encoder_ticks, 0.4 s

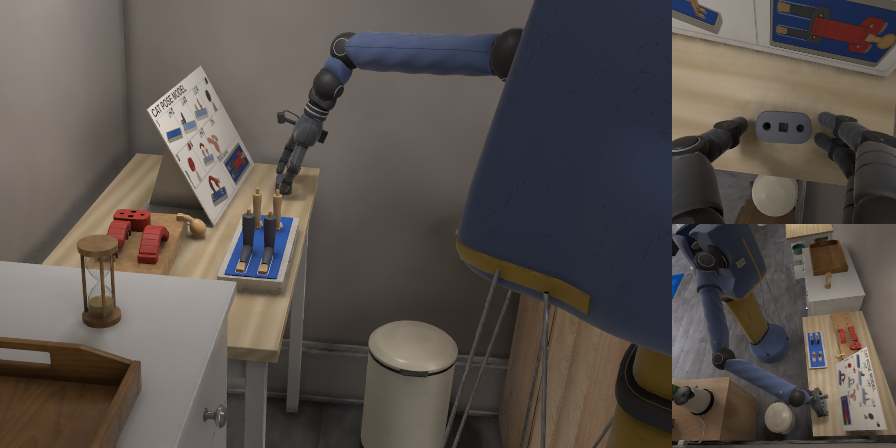R joints 56 46 -57 59 -65 -11 144, 952 -509 36, 29 21 -93, 59 -81 0, 90, tips 0 -59 177, 15 53 178, -15 53 178. Torso joints 840. Base. Camera -240 1052 801, 50 -76 -41, -82 -57 6
2684,2575,1395,2723,1311,1919,3682,90,0,-59,177,15,53,178,-15,53,178,840,0,0,2048

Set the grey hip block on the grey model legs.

2681,2573,1395,2721,1317,1918,3679,77,0,-53,177,15,45,178,-15,45,178,840,0,0,2048
